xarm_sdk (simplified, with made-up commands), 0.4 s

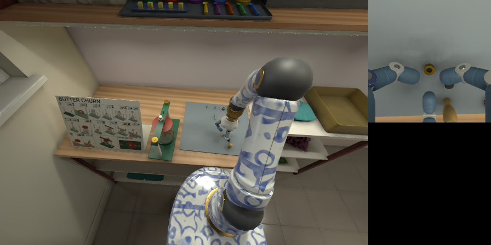R 451 -49 42, 0 0 -100, -58 -82 0, 29, tips 0 -22 133, 19 11 132, -20 11 133. Base. Camera 12 156 737, 58 4 -81, 7 -100 0
arm.set_servo_cartesian([450.8, -49.3, 42.1, -179.9, -0.1, -35.2])
arm.set_gripper_position(172)
arm.move_thumb(0.0, -22.3, 132.8)
arm.move_index(19.3, 11.4, 132.3)
arm.move_middle(-19.7, 10.9, 132.5)
base.move(0.0, 0.0, 0.0)

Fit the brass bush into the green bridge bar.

arm.set_servo_cartesian([450.3, -48.5, 21.8, -179.9, -0.1, -35.2])
arm.set_gripper_position(173)
arm.move_thumb(0.0, -22.1, 132.8)
arm.move_index(19.7, 11.3, 131.9)
arm.move_middle(-19.6, 11.4, 131.8)
